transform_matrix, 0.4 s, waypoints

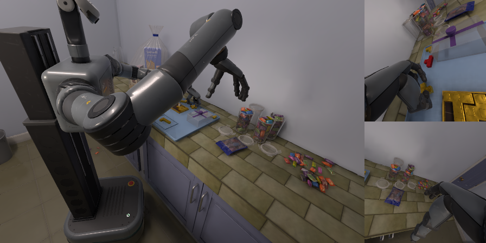R 566 -205 1120, 1 0 -100, 100 0 1, 96, tips 17 -11 123, 29 104 124, 6 105 125, -18 105 121. L 622 348 784, 0 1 -100, -91 41 1, 12, tips 17 -27 108, 26 -66 109, 6 -44 75, -13 -40 66. Base. Camera 304 -714 1345, 19 82 -54, 98 -17 8
right matrix: -0.001 1.000 0.009 0.566 1.000 0.001 0.001 -0.205 0.001 0.009 -1.000 1.120; gripper: 0.096; thumb: 0.017 -0.011 0.123; index: 0.029 0.104 0.124; middle: 0.006 0.105 0.125; ring: -0.018 0.105 0.121
left matrix: -0.413 -0.911 -0.004 0.622 -0.911 0.413 0.006 0.348 -0.004 0.006 -1.000 0.784; gripper: 0.012; thumb: 0.017 -0.027 0.108; index: 0.026 -0.066 0.109; middle: 0.006 -0.044 0.075; ring: -0.013 -0.040 0.066
base: 0.000 0.000 0.000

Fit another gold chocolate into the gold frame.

right matrix: -0.001 1.000 0.009 0.566 1.000 0.001 0.002 -0.205 0.001 0.009 -1.000 1.119; middle: 0.006 0.104 0.125
left matrix: -0.405 -0.914 -0.004 0.622 -0.914 0.405 0.015 0.348 -0.013 0.009 -1.000 0.770; ring: -0.013 -0.041 0.066
